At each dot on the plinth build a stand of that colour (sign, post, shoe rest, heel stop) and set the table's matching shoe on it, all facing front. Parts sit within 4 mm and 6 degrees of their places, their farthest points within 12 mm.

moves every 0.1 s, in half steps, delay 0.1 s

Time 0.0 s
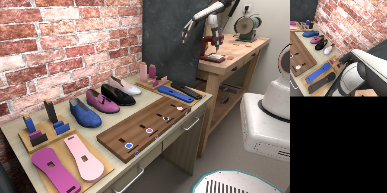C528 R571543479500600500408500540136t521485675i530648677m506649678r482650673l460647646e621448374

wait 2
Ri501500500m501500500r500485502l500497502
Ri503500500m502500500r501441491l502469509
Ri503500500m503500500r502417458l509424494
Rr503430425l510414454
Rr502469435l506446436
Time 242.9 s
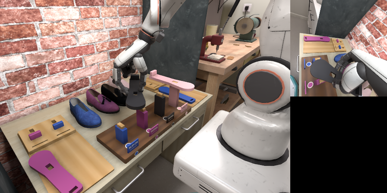C528 R490574406512599502401512490035t521538676i534595677m509594677r485561580l469560572e564449346

R565506538496444509500
R569510541494444509500
R572516544492444507500
R569518541493448503500
R553518530494462499500
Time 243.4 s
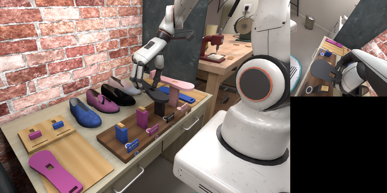C528 R507576417499600501418500442035t522538676i534595677m509594677r485561580l469560572e561453364

R535514518497476495500
R519508508499488496500
hold
hold
hold
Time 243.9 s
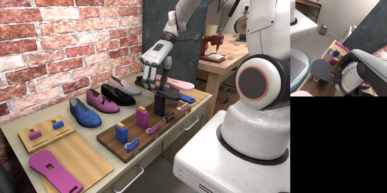C528 R513579421500600499428499430035t522538676i534595677m509594677r485561580l469560572e560455369

R500498498500500498500
R500498498
R497496495506498493500
R491496492513498486500
R488494487518498481500
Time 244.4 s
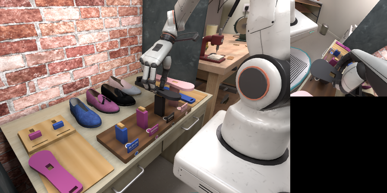C528 R513579420504600502429504430035t522538676i534595677m509594677r485561580l469560572e559454366

R488494487518496481500
R491494492512498490500
R498496498505500497500
hold
hold
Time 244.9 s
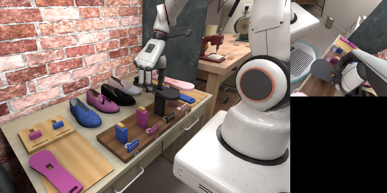C528 R511578419515598513431520430035t522538676i534595677m509594677r485561580l469560572e559452361

hold
hold
R500498498
R501500496
hold
hold
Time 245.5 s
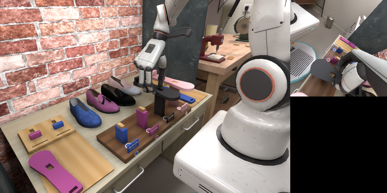C528 R511578419515598512431519430035t522538676i534595677m509594677r485561580l469560572e559452361

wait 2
R500502500
R500506500
R498506500500498498500
R500506498
R500506498
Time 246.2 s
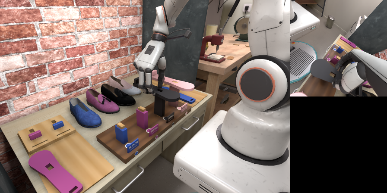C528 R511580419516598513432520429035t522538676i534595677m509594677r485561580l469560572e558452362

R502504498
R502498498
hold
hold
hold
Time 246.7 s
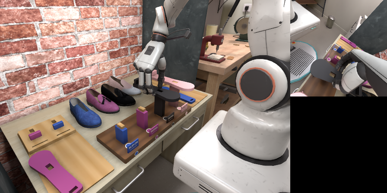C528 R511580419515598513432520429035t522538676i534595677m509594677r485561580l469560572e558452362

R500498500
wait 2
R504498501502502502500
R504500501
R502502500
R500506500
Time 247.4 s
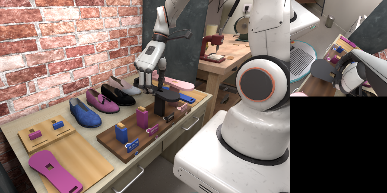C528 R511580419515598513431520430035t522538676i534595677m509594677r485561580l469560572e558452362

R500506500
R500498498t504529491i498489498m499489497
R502496498
hold
hold
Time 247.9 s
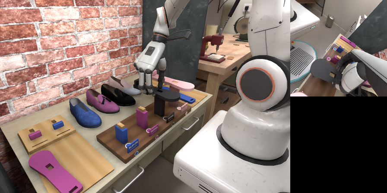C528 R511581419515598513431520430035t521538676i533595678m509595678r485561580l469560572e558452362

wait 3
R500498498502500500500
R502498498503500503500
R502498498503498505500
R502498498503498505500
R502500498
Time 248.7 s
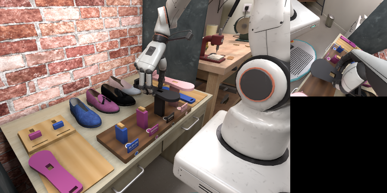C528 R511581419513598515431520430035t522538676i533595678m509595678r485561580l469560572e559452361

hold
R502504498
R502506498
R502508498
R500498498
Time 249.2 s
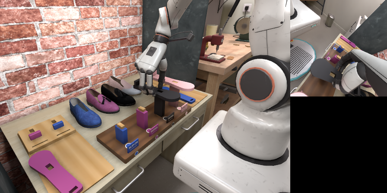C528 R511581419512598516431520430035t521538676i533595678m509595678r485561580l469560572e559452361

hold
R500496500
hold
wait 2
R502498498502500502500
R503498497505500505500
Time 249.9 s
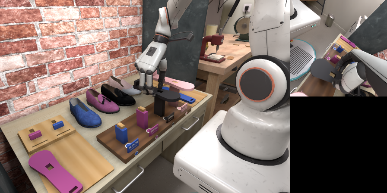C528 R511581419512598516431519430035t521538676i533595678m509595678r485561580l469560572e559452360

R505498497507500506500
R505500497505500505500
R503500497503500505500
R503502497503500505500
R502504498503500503500
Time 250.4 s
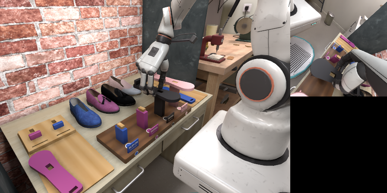C528 R511581419507598520430519431035t521538676i533595678m509595678r485561580l469560572e561451357

R502504498503500503500
R502506498503500505500
R502506498503500505500
R502506498503500503500
R503506497503500503500
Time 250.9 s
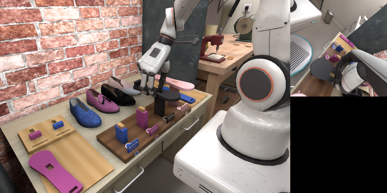C528 R511582419504597523429519432035t521538676i533595678m509595678r485561580l469560572e562450355

hold
R504508499502498502500
R504508499502498502500
R502506498502500502500
Rt504529490m500488495
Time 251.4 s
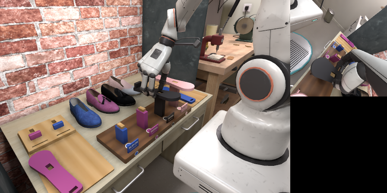C528 R512583419502597525429519432035t521538676i533595678m509595678r485561580l469560572e563450355

hold
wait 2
R502504500
R500506500
R500508500
R500508500
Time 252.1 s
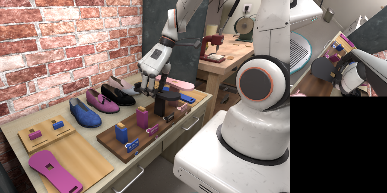C528 R511583419502597525429519432035t522538676i533595678m509594677r485561580l469560572e563450355

R500508500
hold
R502508498
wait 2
R502506498t502518496i500494499m499493498
R502502498t500503500i500499500m500499500
R502500498t500499500i500501500m500501500
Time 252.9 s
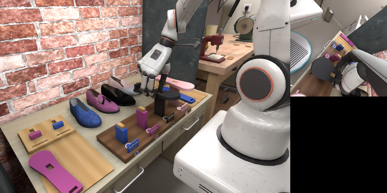C528 R511583419502597526429520432035t521538676i533595678m509594678r485561580l469560572e563450355

R502500500t500499500i500502500m500502500
R502498500t500498500i500503500m500502500
Rt500497500i500503500m500503500
Rt501491500i500507500m500507500r500498503l501498503
R500498500t501487500i500512500m500512500r501496505l500498504
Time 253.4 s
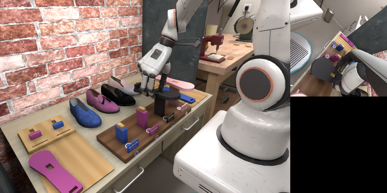C528 R512583419502597525429519432045t521533676i533600678m509599678r485560580l469559573e563450355

Rt500488500i500511500m500512500r500497509l501497508
Rt500493500r500499506l500499505
Ri501503500r500500504l501500504
Rr500500503l501500502
R502498498498500500500r500500503l501500502
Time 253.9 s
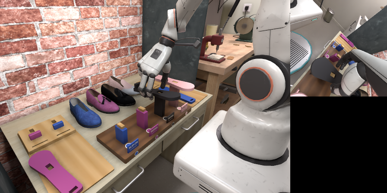C528 R511583419502597525429519432068t522522676i534611678m509611678r486557589l469557581e563450355

R506498501492500500500r500500503l500500502
R509498504484502499500r500500503l500500502
R513500505476504497500
R515502505470504496500l501499501
R514506503468502495500l501499501
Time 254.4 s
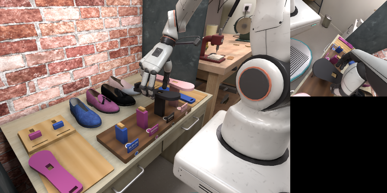C528 R514583419504600508428508431068t522521676i534611678m509611678r486557593l469556584e560453364

R512506502472502496500
R510506500478502497500
R506504499484502499500
R504504499490502498500
hold
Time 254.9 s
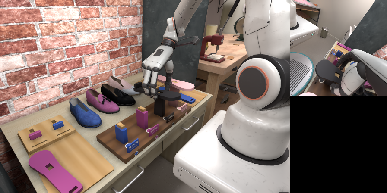C528 R516584418505599489427497432068t522521676i534611678m509611678r486557594l470555584e558458375

hold
R500498498
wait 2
Rt500505500i500495500m500495500
hold
Ri500495500m500495500
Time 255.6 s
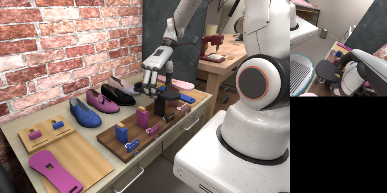C528 R516584418506599489427497432063t522524676i534609678m509608678r486557594l470555584e558458375

Rt500504500i500494500m500495500
Rm500495500
Rt500503500i500499500m500495500
Rt500504500i499497500m500499500
Rt501515497i499492498m500495498r500500497l500500497
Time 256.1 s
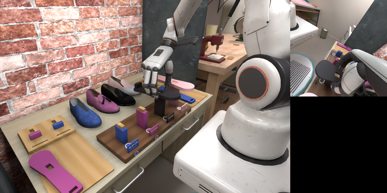C528 R516584418506599489427497432055t522527677i534604678m509602678r486557594l470555584e558458375

Rt502526495i498486497m499490496r500500496l501500496
Rt502528494i499485497m499487496r500500496l501501496
Rt502529494i499484497m499486496r500500496l501501496
Rr500500496
Rr500501496l501501497
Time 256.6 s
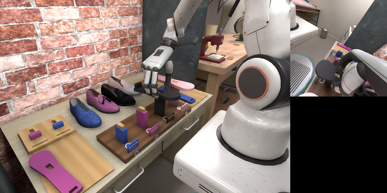C528 R516584418506599489427497432051t521529676i534602678m509601677r486557587l470557578e558458375

Rr500501496l500501497
hold
R500500498503500503500r500501496l500501497
R503500497509500506500
R503502495515502507500
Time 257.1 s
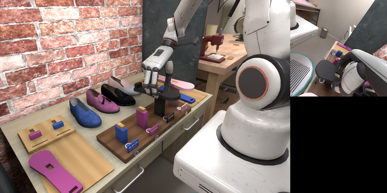C528 R516584418504600492427498432051t521529677i534602678m509601677r486558582l470558574e559457374

R504504493517502508500m500487496r499502498l500501498
R503504495514502509500
R503504495512502509500
R503504497509500506500
R502508498
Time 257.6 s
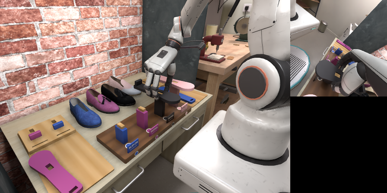C528 R516585418497600505426501433051t521529677i534602678m509601677r486560580l469559572e562453366

R500510498502500500500
R500512498
R502512498
R502516500
R502518500t504529493i498485497r500501499
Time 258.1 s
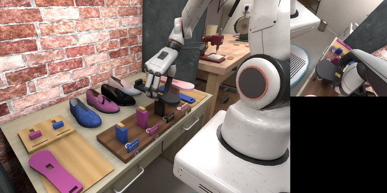C528 R516587418497600506426501433050t520529676i534602678m509601677r486560580l469559572e562454367

R502516500
R502514498
R498510498t505525494i498484497m499490498
R500502500t503518496i498485497m500492499
Ri499486497m500492499
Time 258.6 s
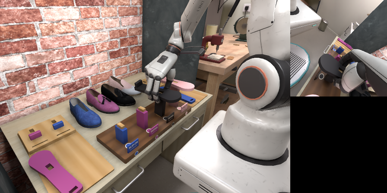C528 R516590418497600505426501433021t523549673i533592677m508590675r486561579l469559572e561455369

R502494500t501512497i499486497m500491498
Rt501514497m499491498
Rt501516496i498486497m499491497
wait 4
R500496500
hold
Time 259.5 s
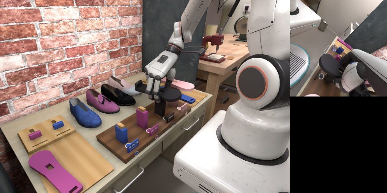C528 R516590418497600505426501433022t522546674i533590677m508588676r486561579l469559572e561455369

hold
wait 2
R500496500501500504500
R500496502503500507500
R500498502503498507500
R500498502503498507500
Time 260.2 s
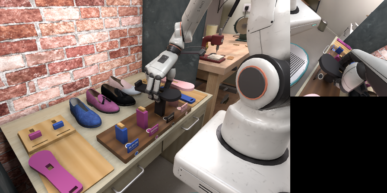C528 R516590418494600506426499433021t522546674i533590677m508588676r486561579l469559572e561455370

R499498504503500507500
R499500504500500508500
R500500502500498508500
R500500502503498507500
R498500502503500505500
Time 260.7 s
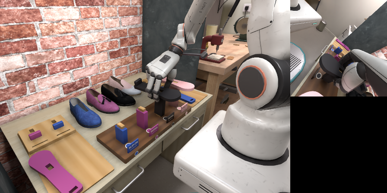C528 R515590419487599507427495431021t522546674i533590677m508587676r486561579l469559572e562455371

R498500502
R498498502500500502500
R498496500500500502500
hold
Rt501518495m500495498
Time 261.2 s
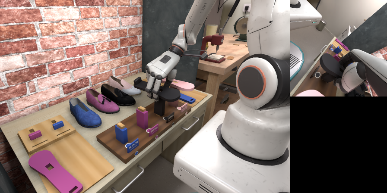C528 R514590420485599508427494432020t522546674i533588677m508586675r486561579l469559572e562455371

hold
hold
hold
Rm501507500
Rm501506499
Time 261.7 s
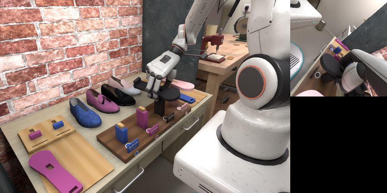C528 R514590420485599508427494432020t521546674i533588677m509587676r486561579l469559572e562455371

Rt502517495m501506499
hold
Rm500500501
hold
hold
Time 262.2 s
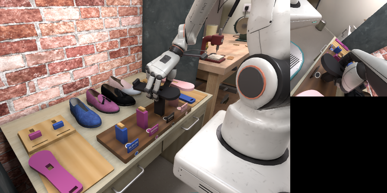C528 R514590420485599508427495432022t520547674i533588677m510593675r486561579l469559572e562455371

hold
hold
R500498498
R500500498500502502500
R500502498
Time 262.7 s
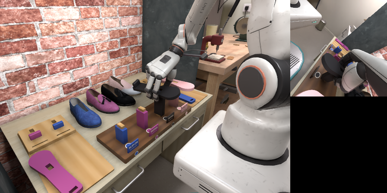C528 R514590420485599508427495432022t520547674i533588677m510593676r486561579l469559572e562455371

R500502498500502502500
R500504498500502502500
R500506498500502502500
R500506498
R500504498
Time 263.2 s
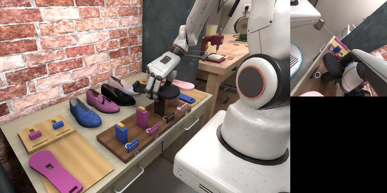C528 R514591420485598509425494434021t519548674i533587676m510593676r486561579l469559572e562455371

R500504498
R501506496498500500500
R501506496
R499506496
hold
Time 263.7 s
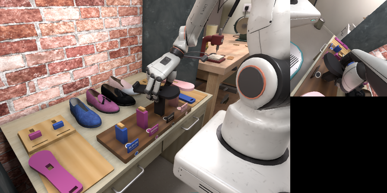C528 R515592420485599509425495434020t519548674i533586676m510593676r486561579l469559572e562455371

hold
R500502498
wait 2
Rm497494501
hold
Rm497494501
Rm498494500
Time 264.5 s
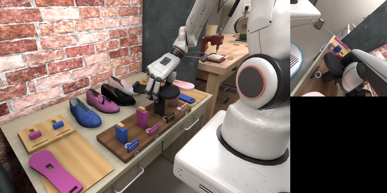C528 R514592420485599509425495434018t519548674i533585676m507589677r486561579l469559572e562455371

Rm498494500
Rm498494500
hold
hold
hold
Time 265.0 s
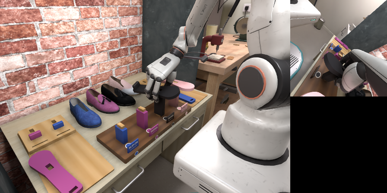C528 R514592420485598509425495434017t519547674i533585676m503587680r486561579l469559572e562455371

R500502498502500502500
R498500498504500501500
hold
hold
R500498500502500500500
R498498500504500501500
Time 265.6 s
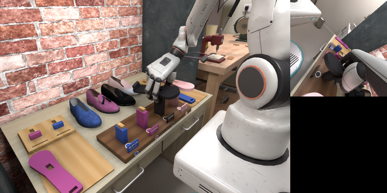C528 R514592420485598511425496434017t519548674i533585676m503587680r486561579l469559572e562455370

hold
hold
Rt500504503i498494500m503497498
Rt501510500i497489495m503497497
Ri497488495m503496497
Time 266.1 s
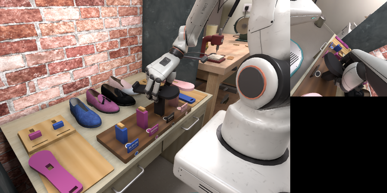C528 R514592420485598513425497434018t519546677i531584677m505586679r486561579l469559572e562454369

Rt502512498i499490496m502495497
Rt501512498i499492497m501493497
Rt501512499m500492497
Rt501511499m499491497
hold
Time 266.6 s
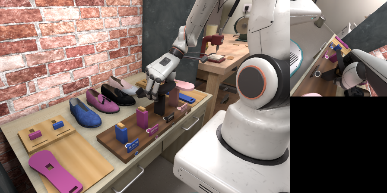C528 R514592420485598513425497434018t519545679i530583675m506585678r486561579l469559572e562454369

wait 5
R502500498
hold
hold
hold
R500498498500502498500
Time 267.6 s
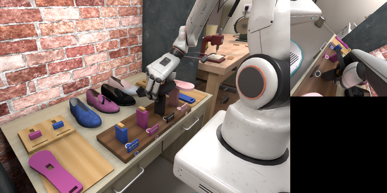C528 R514592420485598513425497434017t519544679i530582675m506584678r486561579l469559572e562454369

R499498496499504496500
R499498494499506496500
R499500494500506498500
R501502494502504498500
R501504496
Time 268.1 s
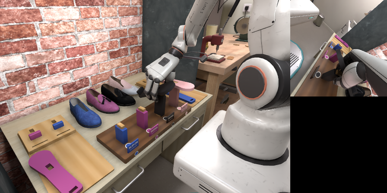C528 R514592419489598514422500437017t518544679i530581674m506583677r486561579l469559572e562454367

R501504496
R500506498
R502508498
R502508498
R502508498
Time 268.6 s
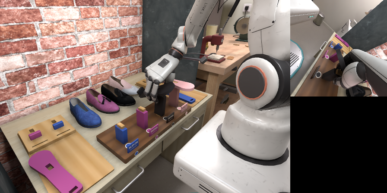C528 R514593419489598514422500438016t518544679i530581674m506581677r486561579l469559572e562454368

R502508498
R503508497
R503508497
hold
hold
